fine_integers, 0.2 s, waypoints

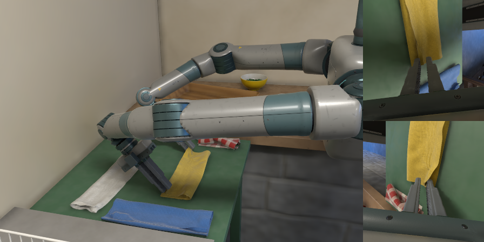R 597 -171 31, -65 0 -76, 76 0 -65, 14. L 602 112 31, -64 0 -76, -76 0 64, 14. Base. Camera 241 1066 694, 27 -88 -39, -96 -28 -4
59661,-17102,3103,-18139,-18124,6701,1402,60214,11181,3082,18143,-18147,-6610,1409,0,0,0

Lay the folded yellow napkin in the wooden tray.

61105,-17131,3142,-18735,-18700,5985,1402,61574,11193,3231,18693,-18678,-5975,1409,12,-18,-2
